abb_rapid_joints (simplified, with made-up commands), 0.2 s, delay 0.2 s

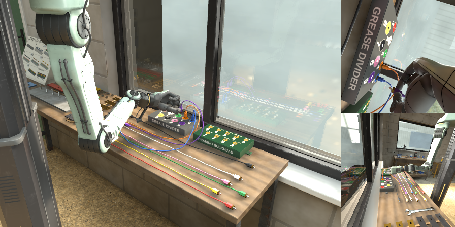R joints -62 6 91 -65 -51 -8, 520 409 119, 87 -36 -33, 40 92 4, 1, tips 23 41 129, 25 67 131, 8 54 76, -14 51 68. Torso joints 686. Base. Camera 182 -883 742, 19 88 -44, 98 -21 0
MoveAbsJ [-62.4,6.2,91.4,-65.5,-50.9,-8.1], v10, fine, tool0;
g_MoveTo 0.8;
Set_thumb [22.6,40.7,128.9];
Set_index [25.1,66.7,131.2];
Set_middle [8.1,54.5,76.0];
Set_ring [-13.6,51.3,67.6];
Set_torso [685.9];
Set_base [0.0,0.0,0.0];

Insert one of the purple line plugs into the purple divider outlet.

MoveAbsJ [-59.1,4.5,85.7,-71.3,-36.1,-7.1], v150, fine, tool0;
g_MoveTo 0.0;
Set_thumb [25.0,59.6,118.4];
Set_index [28.5,47.7,118.2];
Set_middle [8.1,54.5,75.9];
Set_ring [-13.6,51.3,67.9];
Set_base [0.1,0.0,0.0];
